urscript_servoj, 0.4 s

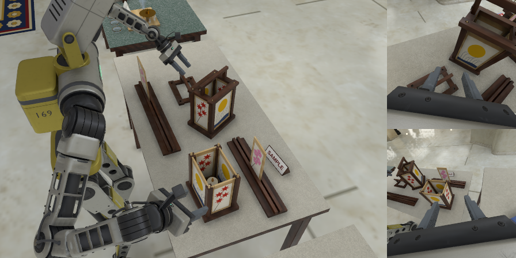R joints -37 42 77 120 -74 88 -38, 283 -452 1101, 71 41 -57, 50 -87 1, 60. L joints 89 81 -119 107 -75 17 -30, 461 318 920, 57 -45 -69, -62 -79 0, 51. Torso joints 460. Base. Camera 162 -877 1860, 18 65 -74, 96 -27 0
servoj([-0.6458, 0.7348, 1.3403, 2.1014, -1.2978, 1.5325, -0.6558]) # right
rq_move(115) # right
servoj([1.5618, 1.4199, -2.0804, 1.8724, -1.3144, 0.3040, -0.5271]) # left
rq_move(136) # left
set_torso([0.460])
set_base([0.000, 0.000, 0.0000])

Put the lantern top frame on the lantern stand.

servoj([1.3402, 1.3396, -1.8780, 1.5848, -0.6792, 0.5762, -1.3751]) # left
